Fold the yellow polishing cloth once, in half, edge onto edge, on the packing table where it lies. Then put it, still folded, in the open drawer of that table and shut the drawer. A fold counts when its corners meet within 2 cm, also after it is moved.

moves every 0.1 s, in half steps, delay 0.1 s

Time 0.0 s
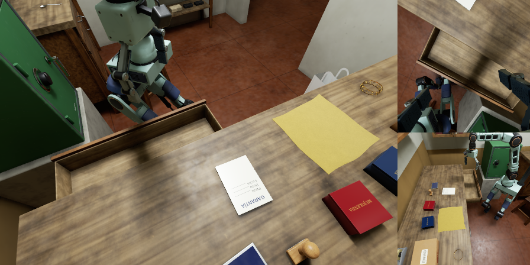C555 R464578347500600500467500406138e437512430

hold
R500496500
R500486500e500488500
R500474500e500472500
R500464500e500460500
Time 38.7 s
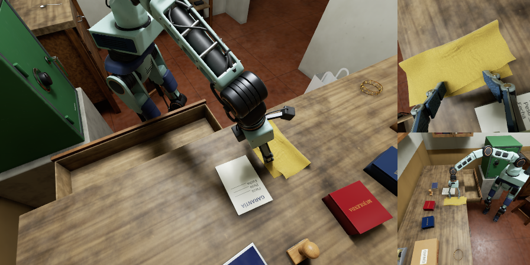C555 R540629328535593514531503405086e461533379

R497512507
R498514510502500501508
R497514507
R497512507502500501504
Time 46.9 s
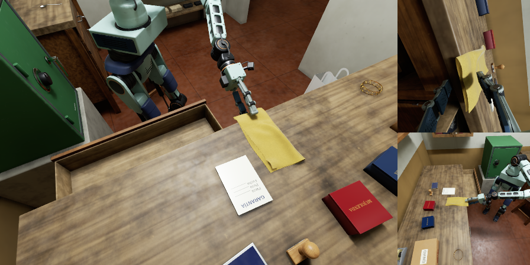C555 R537636368534533412512406470061e494584510

Re490518505
R500500500e512478496
Re518468492
R498500499e521462489
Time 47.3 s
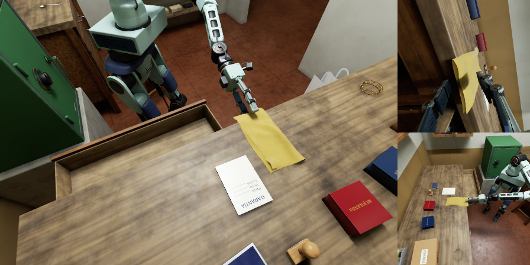C555 R537635368535529411510404473061e495583510

Re525454486
Re527450481
R501498498e529444475
R499498497e533434466
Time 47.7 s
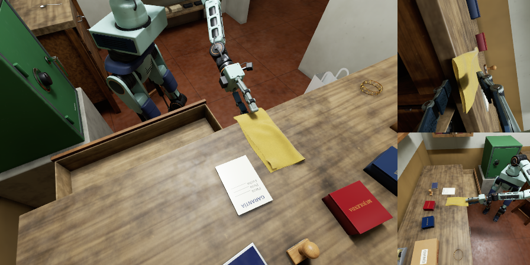C555 R537635368535529411510404473061e500572506

Re533428459
R498500499497500501489e528442457
R500496500486500497500e506500491
R501490503480500492500
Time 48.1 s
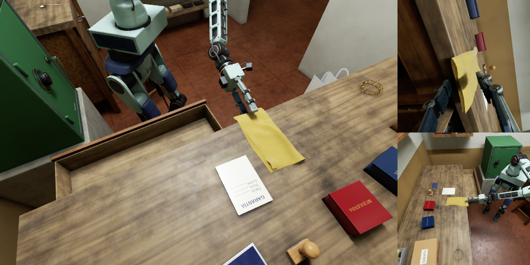C555 R537634367535525410509403477050e505563500

R500494504485500494500
hold
hold
R500500500500498500460
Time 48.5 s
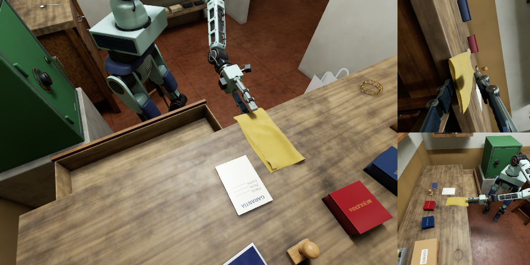C555 R537634368536518408506402483050e503569502

R500500500500500500460
R500500500500500500460
R500500500
hold
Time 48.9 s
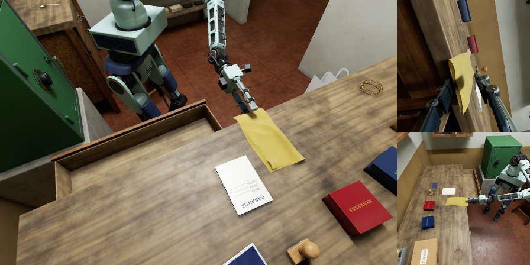C555 R537634368536518409506402484050e503570502

hold
hold
R500500500500500500460
R500500500500500500470
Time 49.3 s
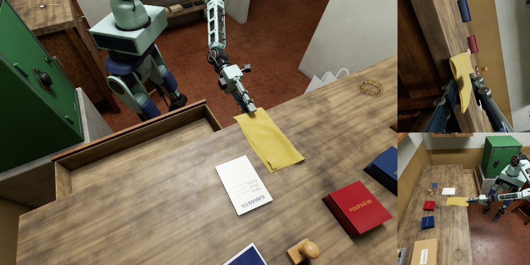C555 R537634368536518409506402484016e503570502

hold
hold
hold
R503500499502500501500
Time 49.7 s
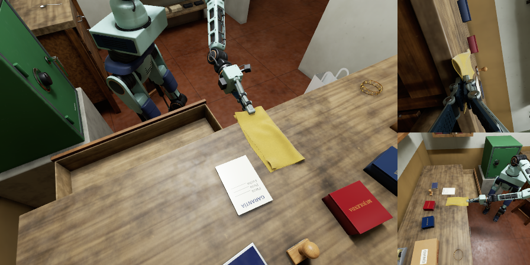C555 R537634368536518409506402484003e503570502

R503496497507500503500
R502488494513500505500
R503478493522500509500
R502472490532502512500
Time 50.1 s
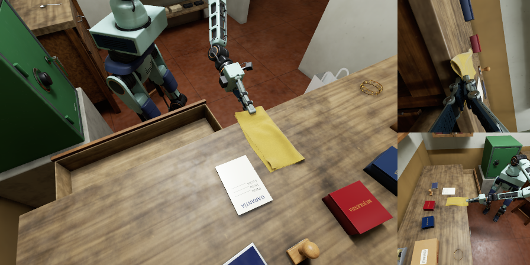C555 R538631367536528411510404474003e506558498

R500470489535502514500
R500470489535500514500
R502470490535500514500
R504466489535500514500
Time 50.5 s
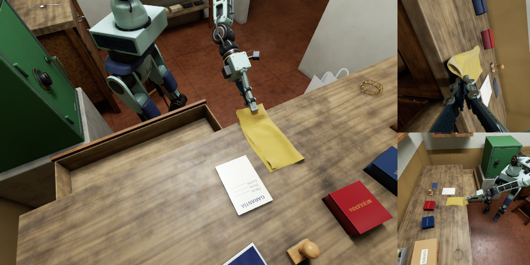C555 R538624365531553421519415450003e506524480

R505466487535500514500
R503464486535500514500
R506462485536500512500
R507458483536502512500
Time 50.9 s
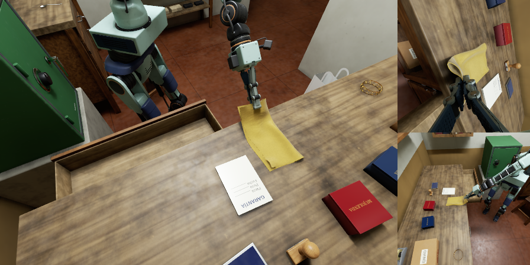C555 R539616362524575438527434430003e495501460

R508456480534504511500
R509452478535506509500
R508450475535506509500
R508450475535504509500
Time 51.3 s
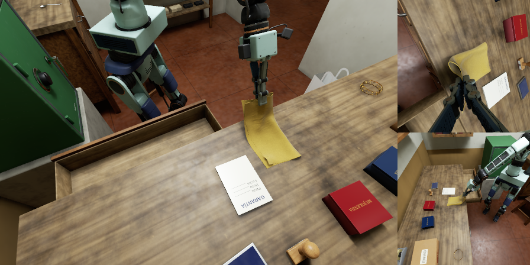C555 R541605357515590458529456415003e486493443

R510450476537506510500
R508454480535506509500
R506466485525504508500
R504476491516502504500
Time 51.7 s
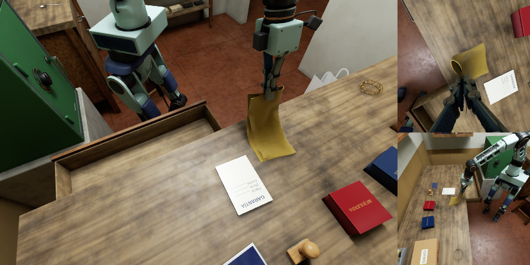C555 R543595352508598481528479406003e485497429

R503490497507500503500
R503498499504500501500
R500502500
hold
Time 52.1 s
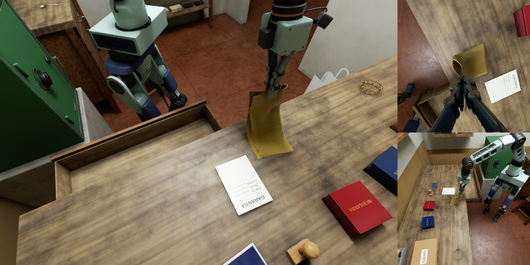C555 R544594352506599484528483405003e485499427

hold
hold
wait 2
R494488500502504501500
R484474498506510500500
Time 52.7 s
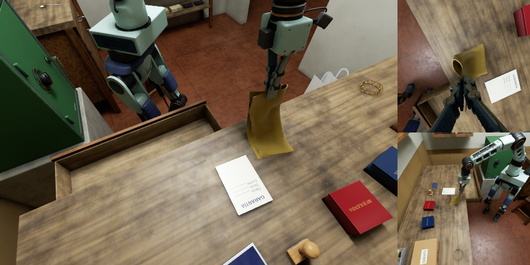C555 R543593352506599485527484405003e485498427

R470450495512518503500
R457434494516526504500
R444430500517530505500
R434438509517532505500
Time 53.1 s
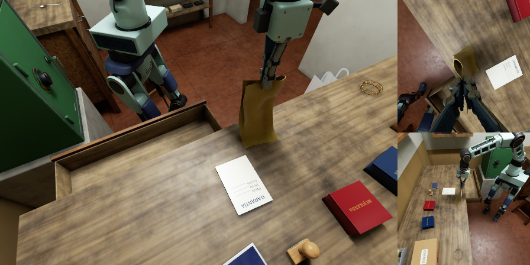C555 R534580351502600494510494401003e481496424

R442458512514534503500
R454478514508536501500
R461490517502538501500
R460494519500538500500
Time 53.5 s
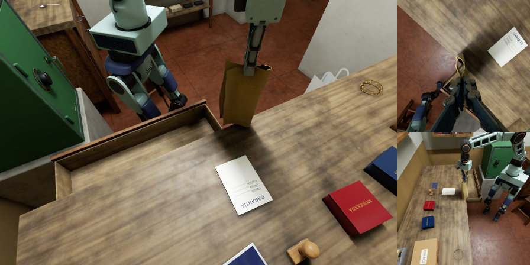C555 R523574354501600500483500402003e475490427

R458498520500536500500
R456502519502536501500e486474531
R454506523501538503500
R456508524499538502500
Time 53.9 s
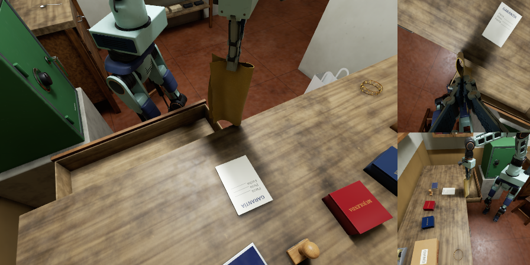C555 R513574358500600500456500410003e471484433

R457512522500538500500
R459516518500538500500
R456526515502538501500
R452538513502536501500
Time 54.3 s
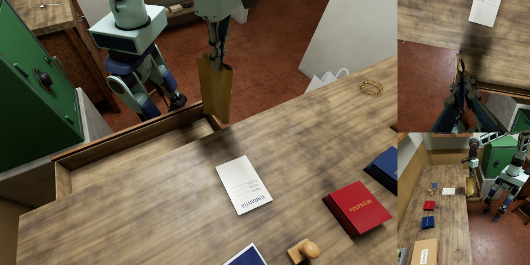C555 R504578362500600500432500427003e467480437

R449558510500536500500
R451570504500536500500
R458572498500536500500
R462572494500536500500
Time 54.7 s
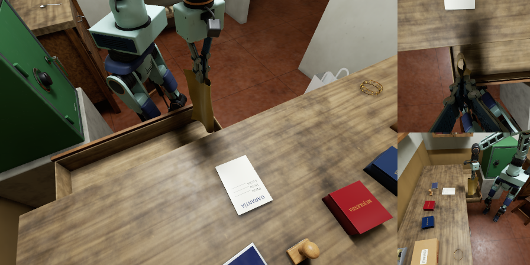C555 R493592363500600500415501448003e468481437

R459572488500524500500
R453576484501510496500
R440574477504502491500
R428570470505500487500e484522431
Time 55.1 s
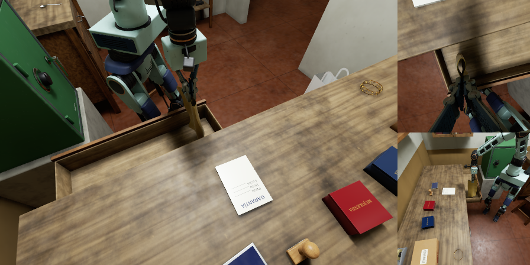C555 R483609360503600502409504458003e470485427

R420562464507500483500
R420558462507500481500
R421558465508500480500
R427562467509500478500
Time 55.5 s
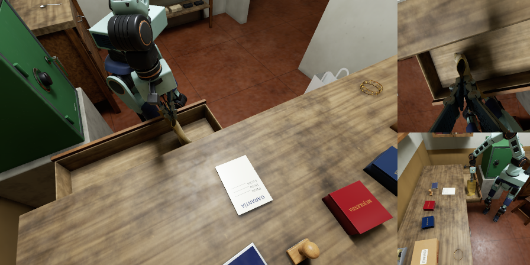C555 R466622352517598508411519459003e461492408

R431568468510500476500
R433572469511500477500
R432574471511500477500
R434574472509500478500e429586418
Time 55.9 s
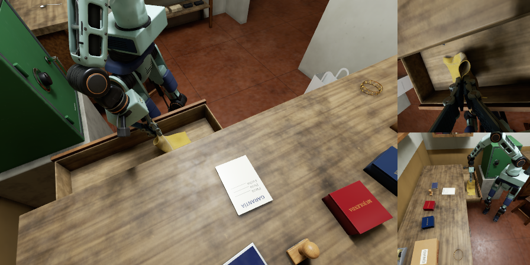C555 R451638345534592517416538461003e446507387

R434576470509500478500e427594428
R436574471508500480500e423598440
R443564475508502480500e419594453
R454550480508502480500e427588467
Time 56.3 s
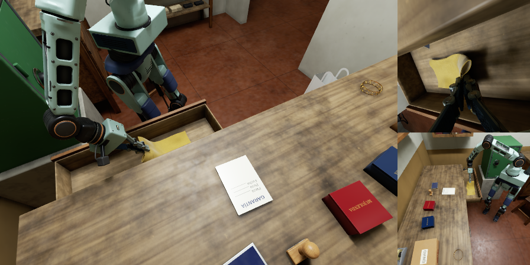C555 R437653339549584523424555465003e429528373

R456542481506500485500e442576479
R456540481504500491500e451566487
R454538480502502494500e459566490
R456536481501502496500e462564494
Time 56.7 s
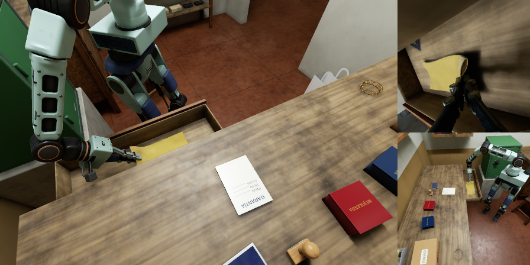C555 R427662334556578527429562467003e418545369

R463528484501500496500
R473520487500500496500
R486510492
hold
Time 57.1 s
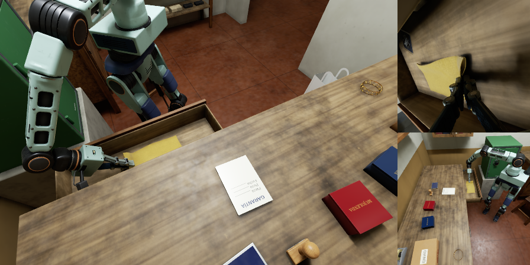C555 R421667331559576527431564468003e412554369

hold
hold
hold
hold
R496492499500500500516
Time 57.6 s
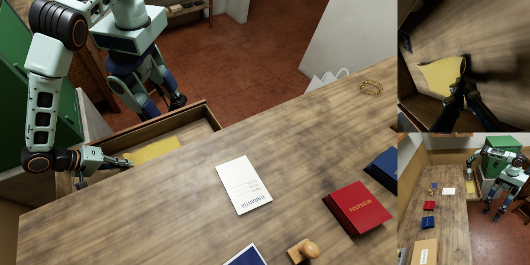C555 R421667331558577527431564467003e412554369

R491484496500500500527
R480472492
R474460490500500500523
R479450498497500507500
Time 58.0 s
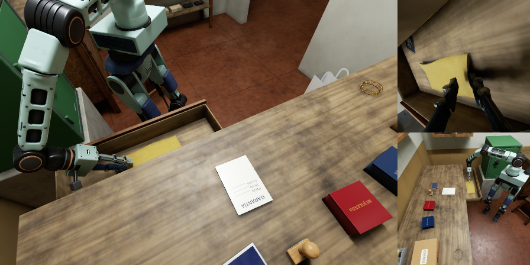C555 R418661330558577526430564467039e410551370

R490444509492500514506
R502444516487500523500
R505450519484500530507
R510446523482500534500
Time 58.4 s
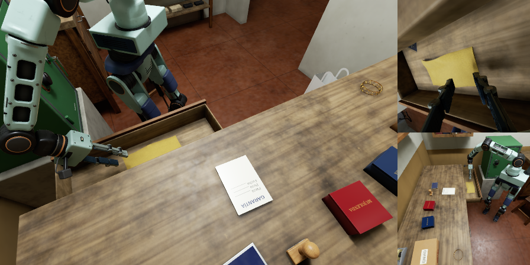C555 R417649333545587518421549463050e421528373

R513442527483500532507
R514440529483500532500
R512444529486500531504e581414562
R511456521488500525500
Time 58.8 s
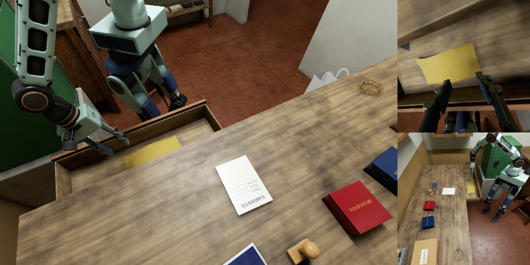C555 R420637339523597505412523458061e437505386

R508472514493500517500
R503486508497500507500
hold
hold
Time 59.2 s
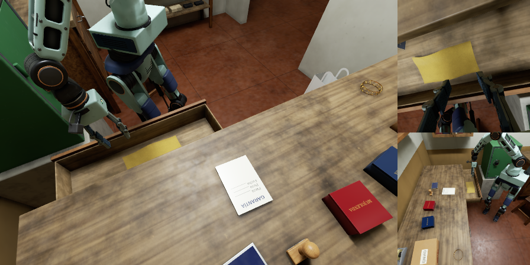C555 R421633341515599501411514458061e443500391

R500502500502500501500
hold
hold
R492500510497500501494
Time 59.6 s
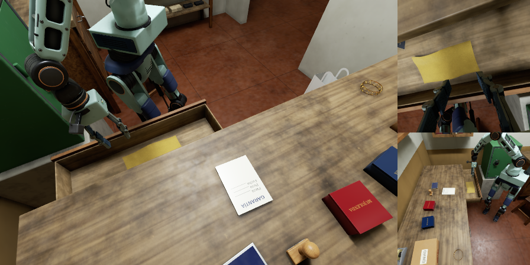C555 R421633341515599502411514458061e443500391

R480502522493500502476
R462502541488500502500
R448504557484502502462
R438506570481502503500
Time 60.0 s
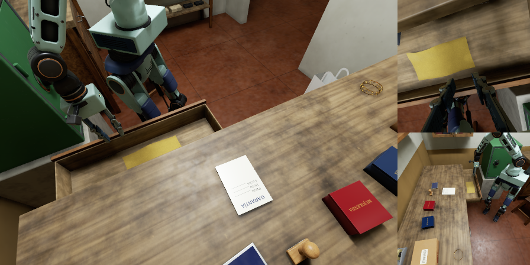C555 R413634349513599493410509457027e436494395

R437508574480502503473e419460537
R444516566480502503500e408472531
R455528553484500502500
R472554534489500500500
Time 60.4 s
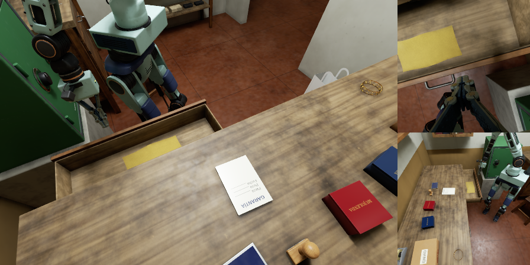C555 R401637363511597478409501458000e416488401

R487578516493500497500
R496580505493498497500
R500564494492498499500
R507542483494500500500
